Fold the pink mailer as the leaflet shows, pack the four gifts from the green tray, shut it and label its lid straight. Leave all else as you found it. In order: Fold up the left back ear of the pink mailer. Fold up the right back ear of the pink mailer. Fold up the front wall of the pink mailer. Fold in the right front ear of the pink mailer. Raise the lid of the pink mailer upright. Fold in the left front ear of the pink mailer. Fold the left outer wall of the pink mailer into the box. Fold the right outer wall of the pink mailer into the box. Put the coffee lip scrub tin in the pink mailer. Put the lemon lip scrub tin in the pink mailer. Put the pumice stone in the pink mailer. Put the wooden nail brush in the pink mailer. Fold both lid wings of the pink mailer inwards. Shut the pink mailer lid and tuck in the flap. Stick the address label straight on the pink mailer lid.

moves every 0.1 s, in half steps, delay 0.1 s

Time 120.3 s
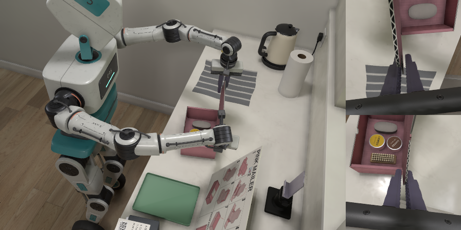C545 R556757464511583555598500480003e474708421 L566751536501599512400500506003e509699575

R498500499500502500497 L500500500500498500497
R496500500500516500500 L495500501500484500500
R490500501500530500500 L488500500500470500500
R486500503500536500500 L487500499500464500500
R486500503500536500500 L487500499500464500500
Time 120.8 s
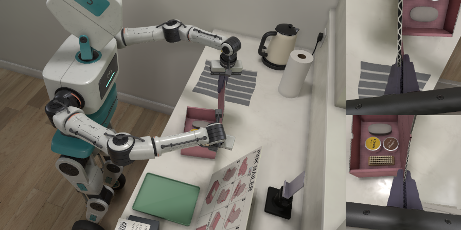C545 R555757465521583551592500462002e467706412 L564751536499599512401500488002e509699576

R487500506500536500500e461476464 L488500497500462500500
R487500506499536502500 L488500497500462500500
R488500509500536500500 L486500496500464500500
R488502509500538500500 L486500496500464500500e498492508
R489500510500538500500 L485500493498462499500e499492509
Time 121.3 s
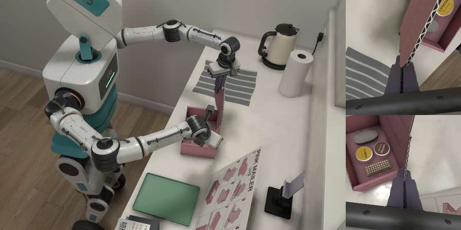C545 R551757467539583541574499432002e458700404 L561751535496599511411501455002e509699578

R489502510500536500500 L485500493499462497500e501498510
R488502512499536497500 L486500492499464497500
R488502512499536497500 L486500492499464497500
R490502513499536497500 L486502492498462496500
R492502514500536496500 L486502492498462496500
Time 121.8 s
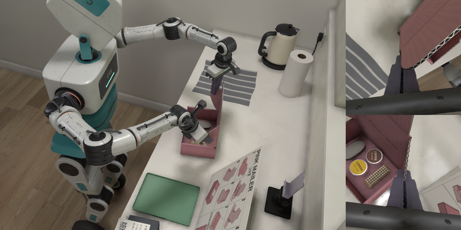C545 R548757469553581525546497411002e455692405 L557751533496600508432503427002e509699581

R492504514501536494500 L487502490497464493500
R491504515501536494500 L486504489497464493500
R491506515502536492500 L486504489495462492500
R491506515501534491500e522482532 L486504489495464490500
R491508515502532489500e526488534 L485506491493466489500
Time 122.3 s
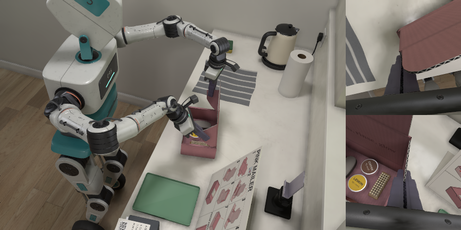C545 R546758473566575506513496401002e459686411 L553752530501600503461504408002e509700588

R492510514504532486500e528496531 L485508491492468486500
R492512514503530483500 L483510490492470483500
R490514513503528480500 L483512490491472480500
R488518512503522476500 L482514491490476475500e490500543
R488520509500516472500 L482518496492482471500e488496542
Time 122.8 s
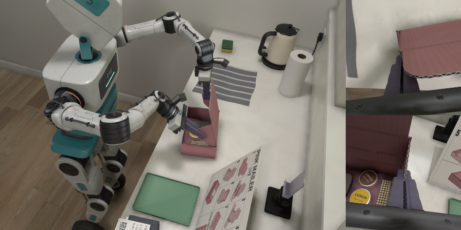C545 R544761476579560489486500401002e468688420 L549755528520598497488500401002e507701599

R486522508500510469500 L479522499492490467500
R487524506498506468500 L481524500493494465500
R489526503496504467500e536552533 L483526501495496466500
R489526503495502469500e533550534 L486524501496500467500
R492518502497500482500 L490516501498500480500
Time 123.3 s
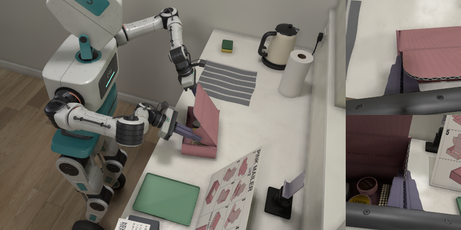C545 R541767478593532483481504402002e477701428 L543762528550586493492496400002e505703608

L497504498499500495500
R500504500499500502500
hold
L501500498500500500510
hold
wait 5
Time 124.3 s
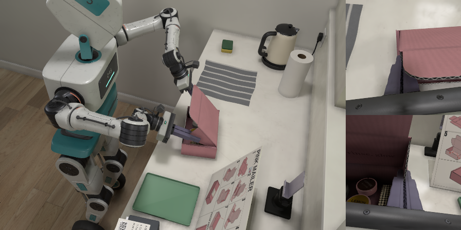C545 R540767478594529483481504402002e478703429 L543763528553585492493495400002e505703609

hold
L497492501502502501500
L480464509502504501500
L465436519503510502500
L473444528507520504500
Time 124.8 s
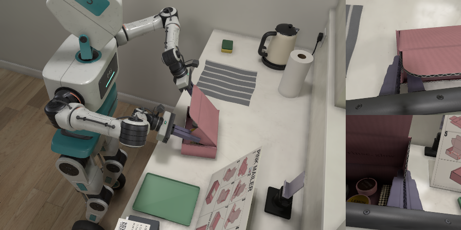C545 R540767478594529483481505402002e478703429 L540757529552585491490496401012e503700611

L490466532510528506500
L502474532509534508500
L504474528509534508500
L504470521510534506500
L504466512512534507500
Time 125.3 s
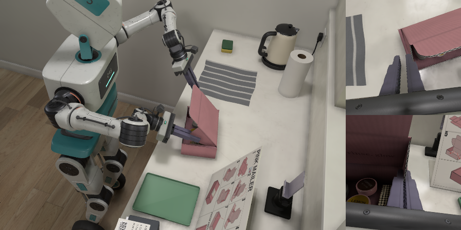C545 R540767478594529483481504402002e478703429 L538747537544589485462503407012e497699621

L506462506512534507500
L506462501512534507500e497478493
L507460500510534506500e500480488
L507460497510534506500e505486484
L508464495510534506500e508486479
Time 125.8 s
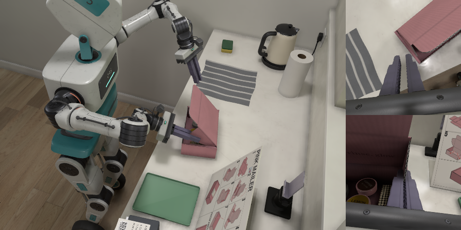C545 R540767478594529483481504402002e478703429 L539737538532593481434508425012e497695619

L507468492510534506507
L506476487510534506500
L506486478510534506514
L506496471510534506500
L507502465510534506521
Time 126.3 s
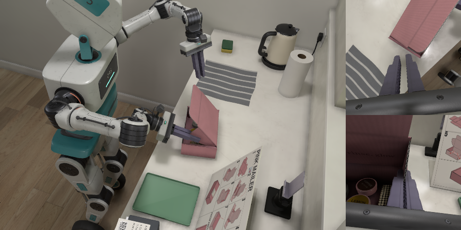C545 R540767478594529483481504402002e478703429 L541730534520596482413509451012e501692610

L507506462510534506500
L506506459510534506529
L507506458510534506500
L508506456510534506520
L508506456510534506500
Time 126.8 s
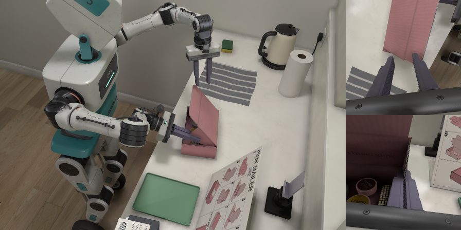C545 R540767478594529483481504402002e478703429 L543731523508599487402505483048e506691592

L505508456510534506510
L498516457509532505500e502496438
L491522462507528504500
L479526480504516500500
L472532497
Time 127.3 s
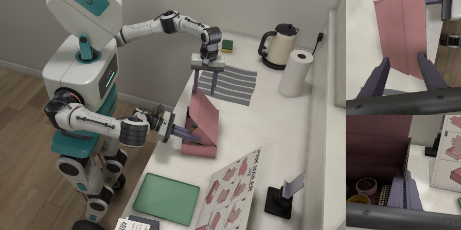C545 R540767478594529483481504402002e478703429 L542735512499600495401500512058e507691578

R500504500 L472538504500500500500
L477546503499500502504
L489550503
L500550500500500500506
L512548500
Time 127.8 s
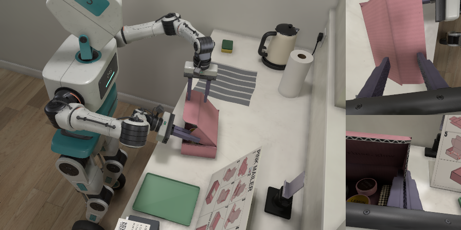C545 R540767478595528483481504402002e478703429 L536745513499600495401500513060e509697583

L517546499501500503500
L525544497502498513500
R501502498500500504510 L530542497503498523500
R501502498501500503509 L521528496502500515500
L510516499500500504500
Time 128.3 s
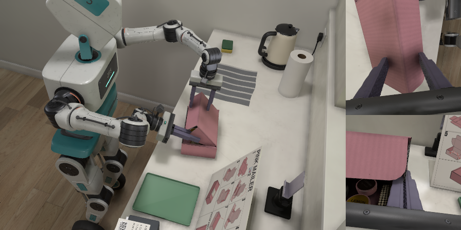C545 R540767478594529483482504402002e478703429 L541755512488599497402488513064e510703576

L504512500498498499497
R499500502501500503500 L504508500498498499508
R479500504502500515500
R458500507505500526500
R453498509505500531500e482464484
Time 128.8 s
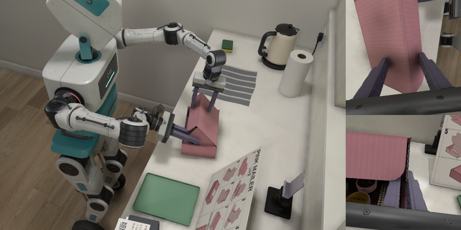C545 R537768478592537484481504402011e476700426 L542756512487599497402487513064e510703576

R456500506505500531503e479462480
R468502499506494529500e468468464 L503506499500500500490e499494502
R479502492508486526495 L503506499500500500490
R493500484510480518494
R504502482512476512500
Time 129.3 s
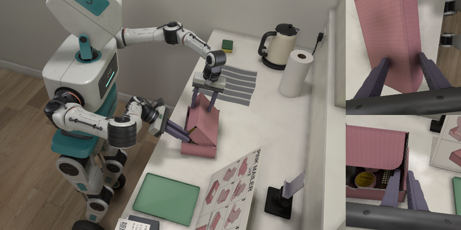C545 R528768478580560492487505401014e465693414 L542756512488599497402488513058e510702576

R506510483510480506494 L500502500500498500508
R505520484507488504497 L502504501
R503528495503494502500
R503528499500498500500
R500520500 L503502499500500500500
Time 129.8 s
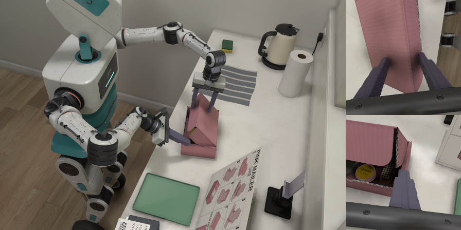C545 R529772475577563507500511401000e458697405 L542756512487599497402488513064e510702576

hold
L504504500
hold
hold
hold
